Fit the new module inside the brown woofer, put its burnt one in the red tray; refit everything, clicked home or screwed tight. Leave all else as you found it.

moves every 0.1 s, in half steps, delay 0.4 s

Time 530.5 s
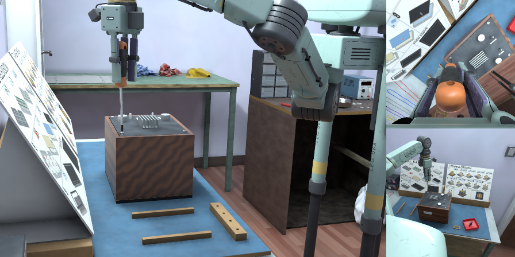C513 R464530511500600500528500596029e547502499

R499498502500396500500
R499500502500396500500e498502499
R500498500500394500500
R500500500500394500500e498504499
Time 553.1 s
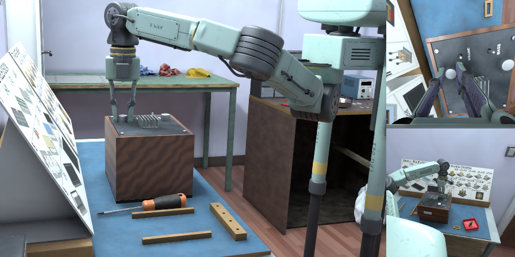C513 R459561543500600500599500513022e536515498

R503458508500492500500
R509458530500484500500
R518474548500478500500
R517496545498480499500
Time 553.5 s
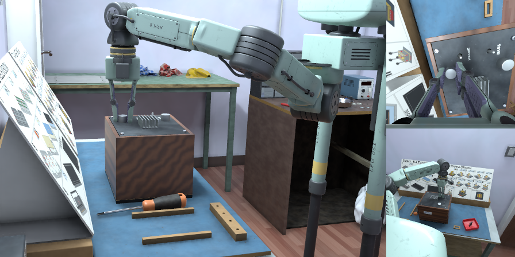C513 R459561543500600500599500513022e536515498

R511516526501486498500e491510500
R503516511e492518494
R501508503e497510496
Re500502500
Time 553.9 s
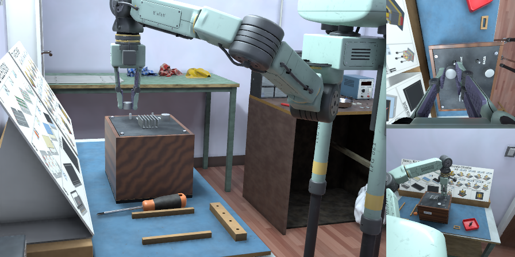C513 R462553551499600500597501525022e536510501

hold
R500502500
R500512500
R501522498497500501500
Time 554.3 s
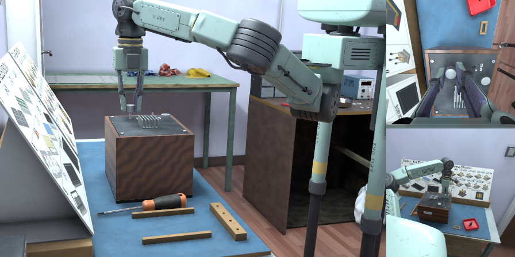C513 R463556553500600501595500530022e535512501

R499518497
hold
hold
hold
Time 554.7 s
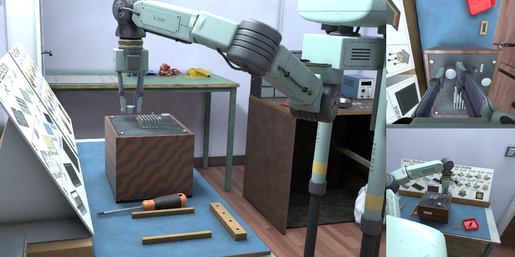C513 R463558553500600500595500530022e535513500

R500506500
R500514500
R500518500
R500522500
R500526500
